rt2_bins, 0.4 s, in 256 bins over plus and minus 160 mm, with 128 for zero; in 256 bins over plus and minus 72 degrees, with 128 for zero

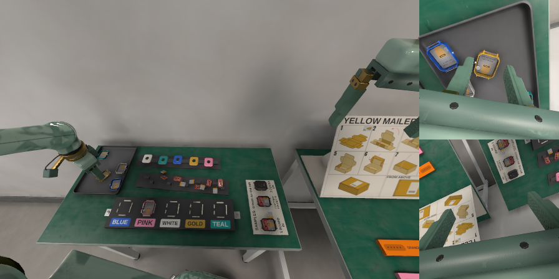R 410 -212 399, 0 0 -100, 0 100 0, 110. L 364 509 45, 0 0 -100, 31 95 0, 46. Base. Camera 146 18 585, 66 15 -74, 22 -98 0

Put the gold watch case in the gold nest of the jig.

0 128 128 128 128 128 128 0 125 128 116 128 130 120 148 128 128 128
